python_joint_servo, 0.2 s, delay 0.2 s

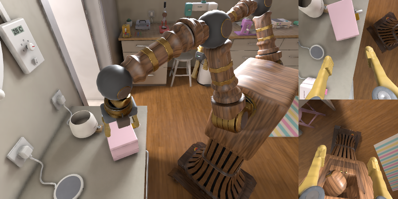R joints 152 8 66 107 -31 -70 74, 298 17 217, 0 -1 -100, 0 -100 1, 100. L joints 161 6 -79 96 34 -80 -108, 246 571 275, 24 -10 -97, -36 -93 0, 78. Torso joints 239. Camera -42 717 654, 55 -51 -65, -69 -72 -2
right.servo_j([2.658, 0.131, 1.147, 1.866, -0.545, -1.227, 1.290])
right.gripper.move(0.100)
left.servo_j([2.806, 0.096, -1.380, 1.672, 0.596, -1.396, -1.880])
left.gripper.move(0.078)
torso.move(0.239)

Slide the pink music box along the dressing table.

right.servo_j([2.658, 0.130, 1.145, 1.864, -0.545, -1.227, 1.288])
left.servo_j([2.806, 0.096, -1.379, 1.670, 0.595, -1.397, -1.879])
torso.move(0.196)
